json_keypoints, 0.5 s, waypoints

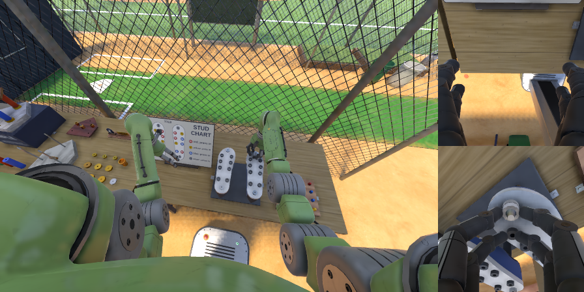R 571 -109 195, -12 8 -99, -57 -82 0, 18, tips 19 -17 147, 18 17 147, -18 12 146, -18 -12 146. L 397 352 286, 0 0 -100, 0 -100 0, 126, tips 18 74 147, 18 -74 147, -18 -74 147, -18 74 147. Base. Camera 105 14 916, 56 10 -83, 18 -98 0
{"right": {"points": [584.5, -118.7, 313.5, 581.4, -93.6, 194.6, 559.6, -124.9, 194.7], "thumb": [18.8, -16.7, 147.3], "index": [18.4, 17.4, 147.1], "middle": [-18.4, 12.3, 145.8], "ring": [-18.4, -12.5, 145.8]}, "left": {"points": [397.1, 351.4, 405.9, 396.9, 278.5, 285.8, 397.0, 424.6, 286.0], "thumb": [18.4, 74.0, 146.6], "index": [18.4, -74.1, 146.5], "middle": [-18.4, -74.1, 146.5], "ring": [-18.4, 74.1, 146.5]}, "base": [0.0, 0.0, 0.000]}

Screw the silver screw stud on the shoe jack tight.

{"right": {"points": [584.2, -119.1, 312.9, 579.3, -100.1, 194.1, 565.2, -115.1, 194.0], "thumb": [17.9, 23.2, 118.7], "index": [18.4, -35.3, 103.5], "middle": [-18.4, -34.2, 107.9], "ring": [-18.4, 34.1, 107.8]}, "left": {"points": [396.8, 350.9, 405.8, 396.7, 278.1, 285.7, 396.9, 424.2, 286.0]}, "base": [0.1, 0.4, 0.000]}
